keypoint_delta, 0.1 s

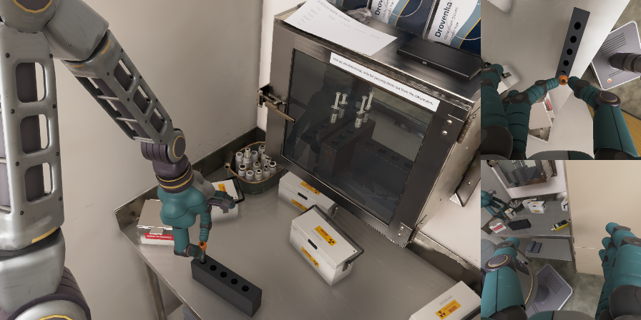R 62 727 -120, 48 40 78, 79 18 -58, 202, tips 0 -119 232, 37 116 235, 0 116 235, -37 116 235. L -97 924 675, 18 98 0, -33 6 -94, 18, tips 0 31 234, 37 -139 224, 0 -15 231, -37 -125 231. Camera 1106, 1 68 73, 100 -1 0

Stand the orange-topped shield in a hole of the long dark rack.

R500500500500500500500500500 L500503499505500514495501486t500485493i500500500m500508497
